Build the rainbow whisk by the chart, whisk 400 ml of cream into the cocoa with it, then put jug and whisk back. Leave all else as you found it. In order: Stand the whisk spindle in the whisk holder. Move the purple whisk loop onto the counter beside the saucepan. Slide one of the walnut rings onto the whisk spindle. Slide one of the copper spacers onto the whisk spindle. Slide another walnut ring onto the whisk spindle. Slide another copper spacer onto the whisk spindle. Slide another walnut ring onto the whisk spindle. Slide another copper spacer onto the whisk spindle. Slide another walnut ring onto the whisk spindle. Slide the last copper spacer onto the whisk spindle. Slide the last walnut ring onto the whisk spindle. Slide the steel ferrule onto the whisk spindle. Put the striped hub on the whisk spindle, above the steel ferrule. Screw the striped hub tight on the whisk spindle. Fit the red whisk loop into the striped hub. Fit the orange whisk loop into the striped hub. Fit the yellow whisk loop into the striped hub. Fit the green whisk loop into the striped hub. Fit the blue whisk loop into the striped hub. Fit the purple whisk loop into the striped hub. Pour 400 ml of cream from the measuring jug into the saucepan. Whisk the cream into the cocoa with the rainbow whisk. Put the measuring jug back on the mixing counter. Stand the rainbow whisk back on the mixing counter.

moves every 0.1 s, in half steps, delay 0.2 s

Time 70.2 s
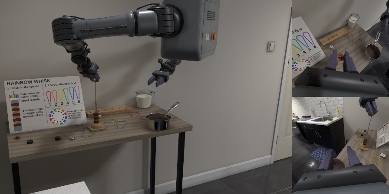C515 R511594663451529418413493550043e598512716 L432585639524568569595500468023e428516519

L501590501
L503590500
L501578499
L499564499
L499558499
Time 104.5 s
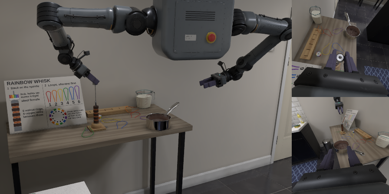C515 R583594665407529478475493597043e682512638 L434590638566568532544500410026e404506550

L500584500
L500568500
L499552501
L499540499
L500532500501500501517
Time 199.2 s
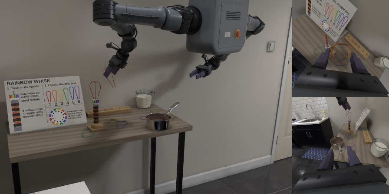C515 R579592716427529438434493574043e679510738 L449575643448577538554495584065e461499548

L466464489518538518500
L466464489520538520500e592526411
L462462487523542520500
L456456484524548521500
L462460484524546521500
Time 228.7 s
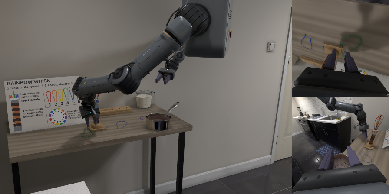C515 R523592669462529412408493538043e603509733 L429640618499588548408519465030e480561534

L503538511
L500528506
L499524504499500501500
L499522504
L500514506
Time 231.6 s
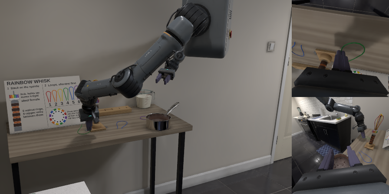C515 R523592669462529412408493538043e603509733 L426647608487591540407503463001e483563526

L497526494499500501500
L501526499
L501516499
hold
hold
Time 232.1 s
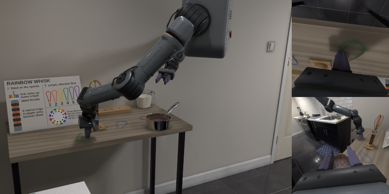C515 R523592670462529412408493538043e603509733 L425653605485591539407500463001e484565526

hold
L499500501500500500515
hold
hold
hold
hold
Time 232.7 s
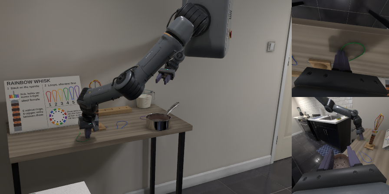C515 R523592669462529412408493538043e603509733 L425653605485591539407500463001e484564527

hold
L500494500
L499472499
L494450494500504500540
L483456483500516500540
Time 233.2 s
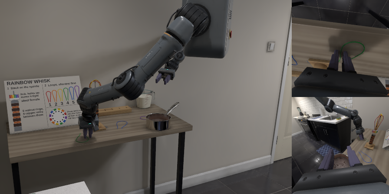C515 R523592670462529412408493538043e603509733 L425652605485591539407500463016e484564525

L475476474500526500540
L476488476500524500535
L483492483500516500500
L493498493500508500500
L499500499
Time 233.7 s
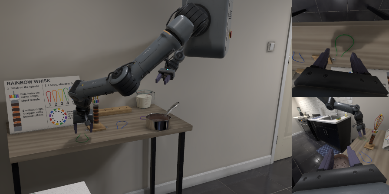C515 R523592669462529412408493538043e603509733 L420644600491591541402500479080e479558524

hold
hold
L500520500
L499538501
L500536500500502497500
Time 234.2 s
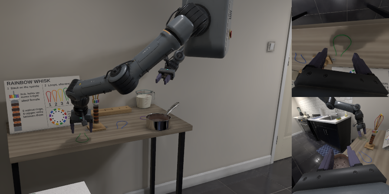C515 R523592669462529412408493538043e603509733 L419645600492591541402500481080e479558525

L497526500
L499522499
L501520499
L500512500
L499502501
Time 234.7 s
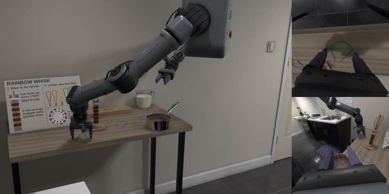C515 R523592669462529412408493538043e603509733 L419653600493591541402501482080e478559531

L500502500500500500477
hold
hold
L501502501500500500500
hold
L503502500
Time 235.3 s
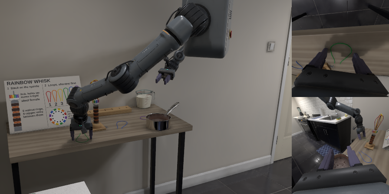C515 R523592669462529412408493538043e603509733 L419653600492591541402500481067e479559531

hold
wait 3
L503466500
L504432501497502500500
L510422501490512501500
L521426507482524501500
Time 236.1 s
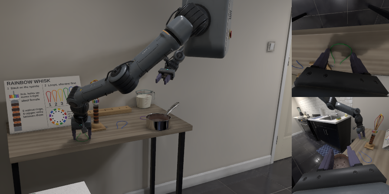C515 R523592670462529412408493538043e603509733 L420648600492591541402500482065e478558526

L537426511469536503500e465458518
L544428513462546504500e459452541
L538434513463544505500e460448548
L532442510467538504500e462442549
L530446510469536506500e462432549
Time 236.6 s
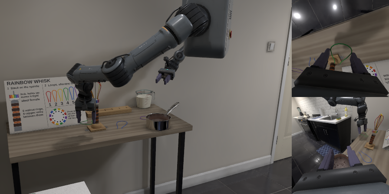C515 R523592669462529412408493538043e603509733 L428628602498598519401495512065e470548531

L527442516469538508500e457406554
L527432519467542513500e457378568
L523428517466544517500e469368579
L515432516467540518500e487384581
L511438517470538518500e502400579
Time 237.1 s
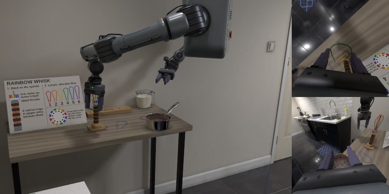C515 R523592670462529412408493538043e603509733 L436611606489599492413495549065e460521547

L508438523474538520500e511408576
L506436525476538524500e519416571
L501424533476544530500e534404579
L496410547476552538500e555384592
L488400557477558545500e560398581
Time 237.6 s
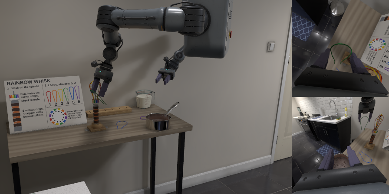C515 R523592669462529412408493538043e603509733 L438593612462590476439495579065e464494568

L487398561480560548500e553426557
L483402562487556547500e545440537
L481408564491552545500
L484424555493546538500
L490444544496536530500
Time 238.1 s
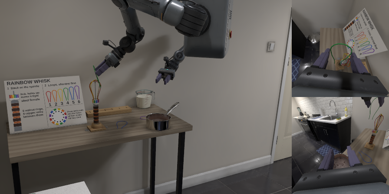C515 R523592669462529412408493538043e603509733 L434566628420560495491496600065e478473582

L493480527498524518500
L496516513499512510500
L499522504
hold
L500502500
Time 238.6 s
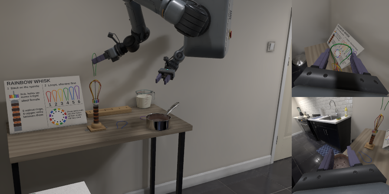C515 R523592669462529412408493538043e603509733 L432559637411543514516501599065e480472585

hold
hold
hold
L501508499503498500500
L503518500503496500500
L501526501
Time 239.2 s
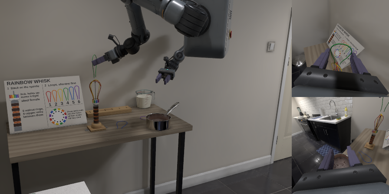C515 R523592669462529412408493538043e603509733 L432560637411543514516500599065e480472585

L499530501
L500540500
L500548500e491544508
L500556500e486558506
L499558499e487558504
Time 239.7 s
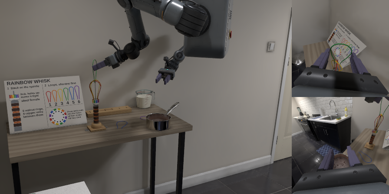C515 R523592669462529412408493538043e603510733 L433569637411543513514499599065e479481589

L500558500e486562500
L503560500e480570489
L501552499e482564487
L500540500e490546493
L500522500
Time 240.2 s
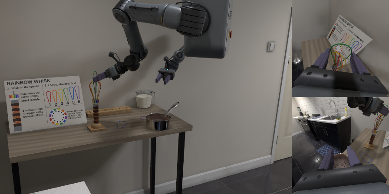C515 R523592670462529412408493538043e603510733 L433585637411543513514499599065e475499587

hold
hold
hold
L497506500
L497512500e496516493
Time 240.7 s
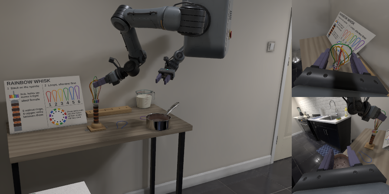C515 R523592669462529412408493538043e603510733 L433589637411543513514499599065e475502587

L500514500e493522490
L500514500499500501500e493524493
hold
L500502500
hold
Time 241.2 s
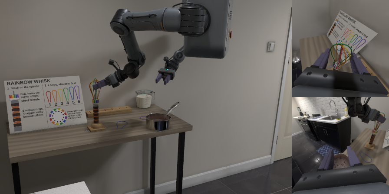C515 R523592669462529412408493538043e603510733 L432592637410542513514500599065e474506586

hold
L500500500500500500510
hold
hold
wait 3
L499498501
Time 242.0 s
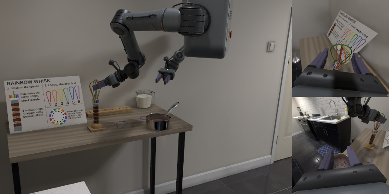C515 R523592669462529412408493538043e603509733 L432592637410542513514500599075e474506586

L493486501500502500500
L484474501500504500500
L482470501
L486474503500502500500
L492484503
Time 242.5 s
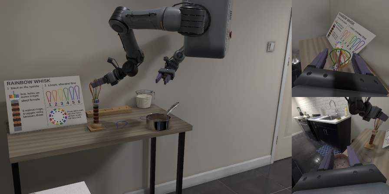C515 R523592669462529412408493538043e603509733 L429588637410542514516500599075e472502584

hold
hold
L500500500500500500478
hold
hold
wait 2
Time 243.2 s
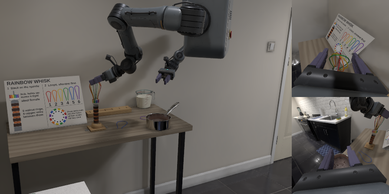C515 R523592669462529412408493538043e603509733 L428586638411542515516500599068e471500583

hold
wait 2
L500506500
L500514500e499516496
L503522500e496526493
L504530499e493528493
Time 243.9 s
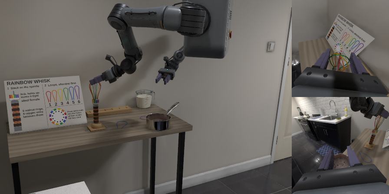C515 R523592670462529412408493538043e603509733 L428586638410541515516500599062e471501582

Le494522491
hold
L510518496
L510506496
L507496496
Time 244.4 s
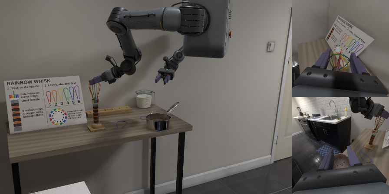C515 R522592670462529412408493538043e603509733 L428586638410540515516500599062e471504581

L503486497
L499484499
hold
hold
hold
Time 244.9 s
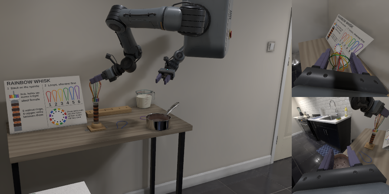C515 R523592670462529412408493538043e603509733 L428584637411543515516500599062e469502580

L500506500
L499512501499500501518
L500510500
hold
L500500500
hold
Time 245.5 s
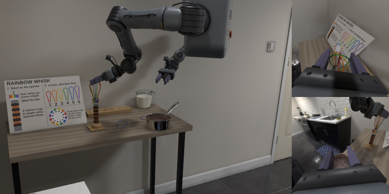C515 R523592670462529412408493538043e603509733 L428586638410542515516500599070e470503580

hold
L506500500
L533490496e514486520
Re500500500 L562480489503500497500e541444555
L564472476510494493500e552418561
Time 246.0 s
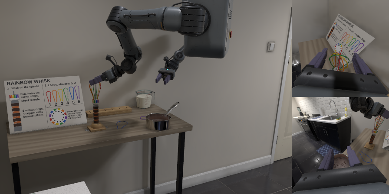C515 R523592669462529412408493538043e602509733 L430586637410542515516500599080e471502582

L547468456516484487500e535418527
L506464443528476480500e490424467
L471470436540468472500e452440415
L454468428548464469500
L451464425555462471500
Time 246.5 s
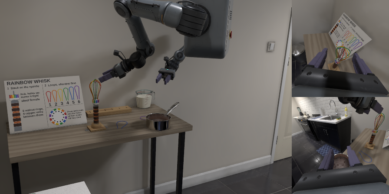C515 R523592670462529412408493538043e603509733 L440578627415551512503481598080e473482581

L449462423558462476500
L448460425559464483500
L452462432558466490500
L459468439552468496500e488514371
L465472450542474497500e495522392
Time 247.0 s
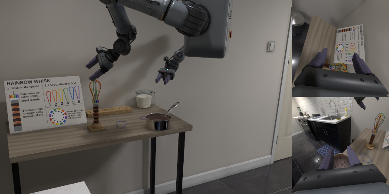C515 R523592670462529412408493538043e603509733 L426567607423562515463438569080e461474540

L472478460533480499500
L479484473524486499500
L486490483517490500500
L494494491
hold
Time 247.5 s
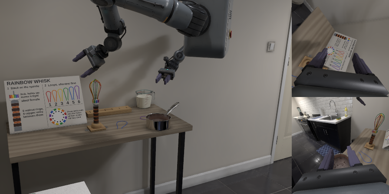C515 R523592669462529412408493538043e603509733 L418561596421558519451421536080e461478520

hold
R489508500504512496500
R477516500509524489500
R470526498514534483500
R460532500520544477500
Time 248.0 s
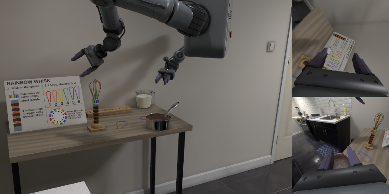C515 R521593669457532415410495543043e604509733 L417560595420557519451420534080e462478519

R453540501523556472500
R449544503524564470500 L499500499
R449548503523568466500
R449548503521568462500
R450546501517568460500
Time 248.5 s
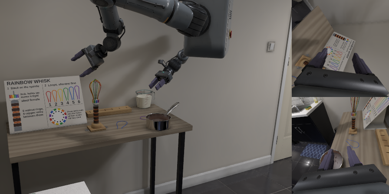C515 R509604670435559451441502581043e600512733 L417561595420557519451420534080e462478519

R455546500512566460500e380548498
R460540500506560463500e378542491
R465532501503552469500e388542481
R473528498502544473500e395538474
R476524498499538476500e405530470
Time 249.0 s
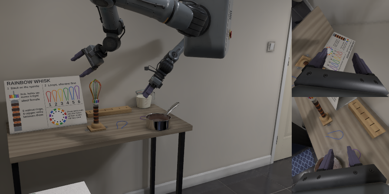C515 R497616670446584495499505600043e572525732 L417560595420557519451420534080e462478519

R475524497494540475500
R473528496492546472500
R469534491487554467500
R463540489482562465537e407516446
R459542484476566465500
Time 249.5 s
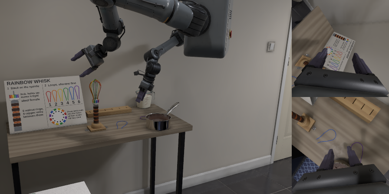C515 R490623669469595508540505591043e547533722 L417561595420557519451420534080e462478519

R456538484472568469500
R459538479466568474500
R456538479463566480500
R455536480463564483500
R455532480465560487500
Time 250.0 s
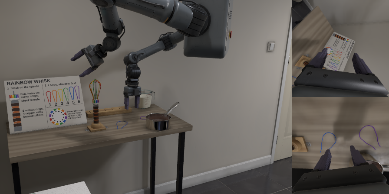C515 R478635664499599489588506547076e534540710 L417560595420557519451420534080e462478519

R462528484469550489500
R469522489475542491500
R476516490483530494500
R484510493489520497500
R492506497493510499500
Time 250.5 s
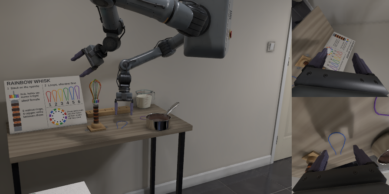C515 R467642659498592461600501498080e533547703 L417561595420557519451420534080e462478519

hold
hold
hold
R500518500501502501500
R501536499
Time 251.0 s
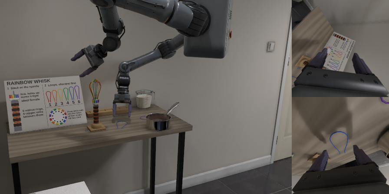C515 R466643659497591458600500492080e533548703 L417561595420557519451420534080e462478519

R503536497
R500526497
R499522501
R500520500
R500512500
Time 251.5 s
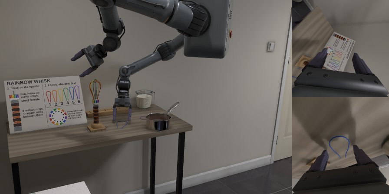C515 R466651659496591458600500491080e532551698 L417560595420557519451420534080e462478519

R501504501500502500500
hold
R500500500500500500477
hold
L500500500
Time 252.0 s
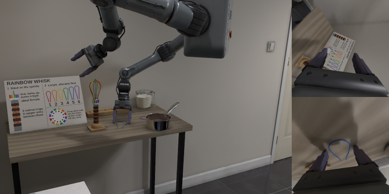C515 R466653659496591458600500490080e531552698 L417561595420557519451420534080e462478519

hold
hold
hold
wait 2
R500468500
R500434500503498500500
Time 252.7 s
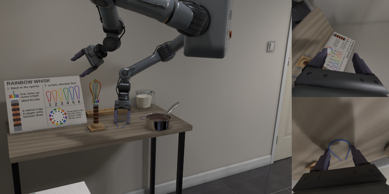C515 R466653659496591458600500490065e531552698 L417561595420557519451420534080e462478519

R496422501508490503500
R490420496514480503500
R486418491524468504500
R479412490532458507500
R475402489538450510500e434412487
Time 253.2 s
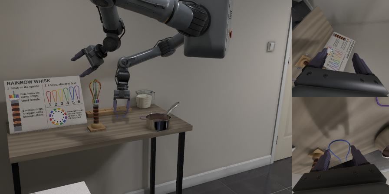C515 R464633658498595469600504505065e530543704 L417561595420557519451420534080e462478519

R472394489544444513500e424382480
R468390490545442517500e428368470
R465394487542442520500e441360463
R469406489537448523500e461386466
R472420489530454524500e483428483
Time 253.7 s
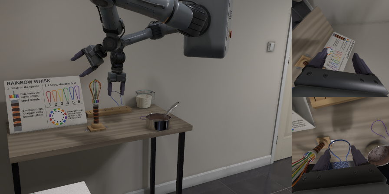C515 R456604654490599505582506556065e512511698 L417560595420557519451420534080e462478519

R475436489523462523500
R477446489518466521500
R473442484518462524500
R469436483518458530500
R465426479517450537500
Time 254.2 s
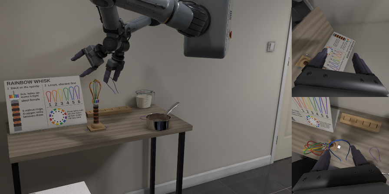C515 R449585651463591518553505585065e511497696 L417560595420557519451420534080e462478519

R461420474514444542500
R461422469510440547500
R462428464504440547500e562492571
R466434469501446544500e565502568
R470440473498450541500e563512561
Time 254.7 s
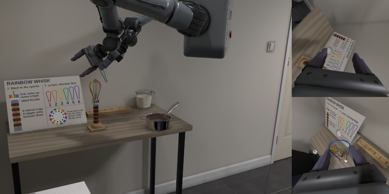C515 R438565643425567498501504600065e521490709 L417561595420557520451420534080e462478519

R477454477497458534500
R483468483497468528500
R489498489497480517500
R496526496499490507500
R499522499499496504500
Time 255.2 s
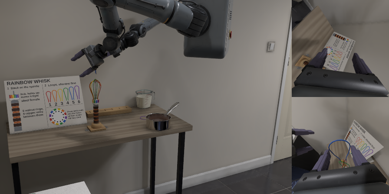C515 R433555638415544470467500594065e531494718 L417561595420557519451420534080e462478519

hold
hold
hold
R501514499499500499500
R501524499
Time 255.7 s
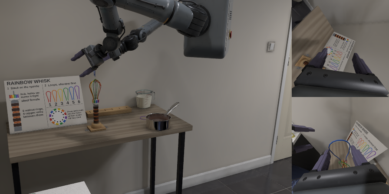C515 R432557638415542469465500594065e531497719 L417561595420557519451420534080e462478519

R501530499499500499500
R500532500
R501540499
R501550499e489526491
R500560500e490528490
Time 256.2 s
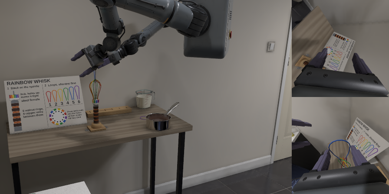C515 R433566637415542468465501594065e530502718 L417561595420557519451420534080e462478519

R500560500e489534489
R500562500
R501562501
R501552501
R501542499
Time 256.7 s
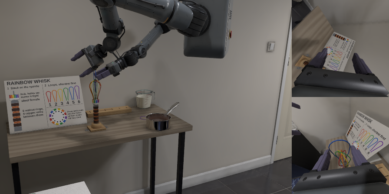C515 R433583638415542468465501594065e527512715 L417561595420557519451420534080e462478519

R501524499
hold
hold
hold
R499506501
